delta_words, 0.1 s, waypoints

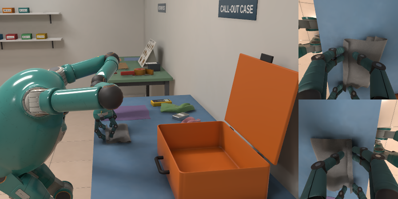R -205 590 1470, 14 99 1, -98 14 -14, 18, tips 0 -18 145, 12 17 146, -12 17 146. L -223 591 1612, 14 99 1, 98 -14 15, 19, tips 0 19 145, 12 -17 146, -12 -17 146. Base. Camera 1419, 0 27 96, 100 1 0

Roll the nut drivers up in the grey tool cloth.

R right 0 tipaway 0 open 8t500496500i500504500m500504500 L left 2 up 1 near 1 tipaway 0 open 8t500503500i500496500m500496500 B500500500
